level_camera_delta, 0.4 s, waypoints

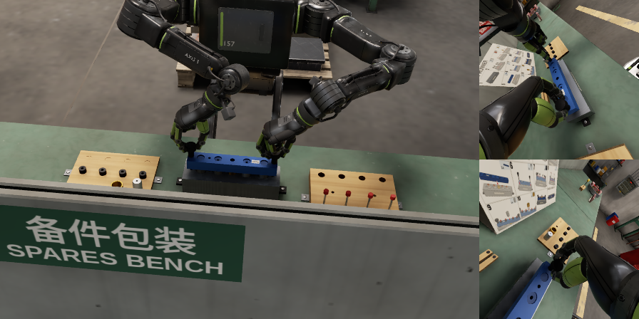R -89 929 1052, 0 100 0, -100 0 -9, 20, tips 15 30 124, 24 64 125, 6 64 125, -10 42 56, -22 42 51. L 131 929 1034, 1 100 -1, 100 -1 -4, 19, tips 16 -31 124, 24 -65 126, 7 -65 125, -10 -43 56, -22 -42 51. Base. Camera 1869, 3 68 73, 100 -4 0

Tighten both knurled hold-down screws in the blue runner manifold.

R502499500500540500485t503518495i498490497m500491497r500500500l500500500 L498500500502540500485t500482494i498512497m500507498r500500500l500500500 B500500500
